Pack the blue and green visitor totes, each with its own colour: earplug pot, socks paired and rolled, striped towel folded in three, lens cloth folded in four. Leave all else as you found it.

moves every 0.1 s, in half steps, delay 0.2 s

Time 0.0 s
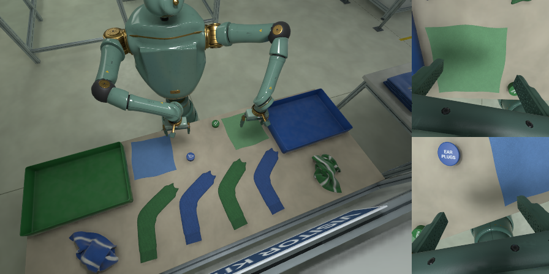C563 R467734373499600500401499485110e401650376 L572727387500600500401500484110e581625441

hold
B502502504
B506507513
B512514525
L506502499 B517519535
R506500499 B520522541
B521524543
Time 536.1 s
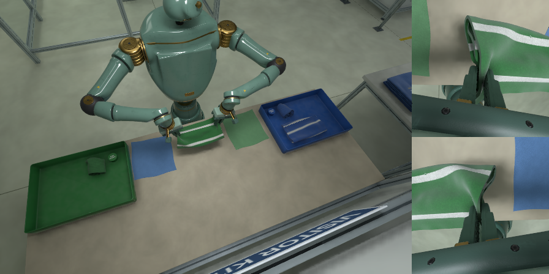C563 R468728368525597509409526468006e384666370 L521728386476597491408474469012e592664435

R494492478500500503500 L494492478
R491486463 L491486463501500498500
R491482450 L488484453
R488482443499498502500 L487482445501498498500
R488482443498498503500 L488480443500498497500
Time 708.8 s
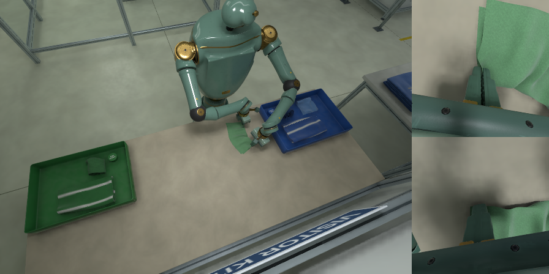C563 R572773417518598501534494406000e496707391 L583773376479598493446494584002e631703441

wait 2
L500502503
L500498500
L502494497
L503490492500504500500
L504490488500508500500
L505494484500510500500
L507496480500512500500
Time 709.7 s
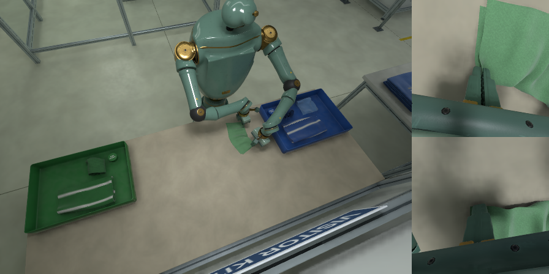C563 R572773417518598501534495406000e496707391 L583772376479598494448494585002e631703440

L511498479500514500500
L510498477500514500500
L509500479500514500500
L509500479500514500500
L509500482500512500500
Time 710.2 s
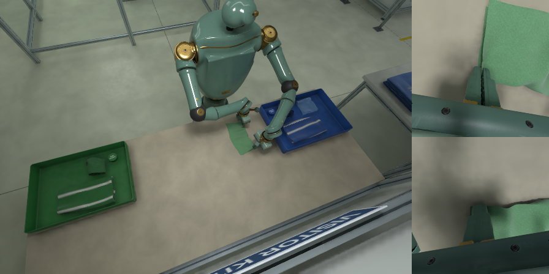C563 R572773417518598501534495406000e496707391 L585771370479598497458494590002e627702437

L507498485498510499500
L506498489498506499500
hold
L501500498500502500500
hold
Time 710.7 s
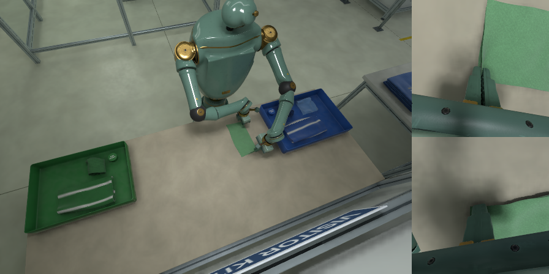C563 R572773417518598501534495406000e496707391 L587771366479598499466494594002e622701434

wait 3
R499498502
R497492500
R497480498
R492470494500500500507
R481462485503500500500
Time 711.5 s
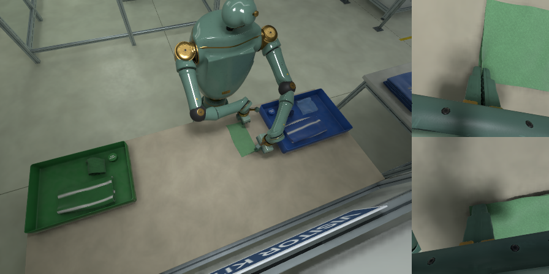C563 R572772417518598501534495406000e495707391 L587771366479598499467494594002e622701434

R471458472503500500506
R459454458506500499500
R452452448506500499505e434472477
R448454443506498499500
R454456439506498499505
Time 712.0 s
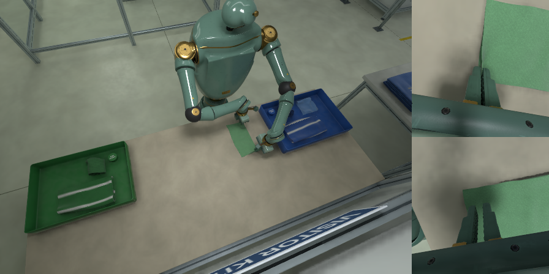C563 R566763411519598503533496406010e488700386 L587771366479598499467494594002e622701434

R464466429508500499500 L499500502
R475476421508500499506
R483486417507500500500
R489488419507500500500
R493492434506500502500
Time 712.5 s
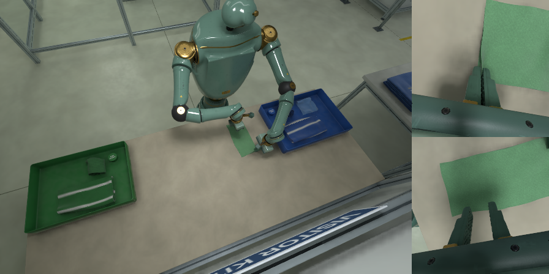C563 R556753393520598509534502406026e473694382 L587771366479598499467494594002e622701434

R494494455
R497496478500500500500
R498498493500500500505
hold
R500500503500500500497
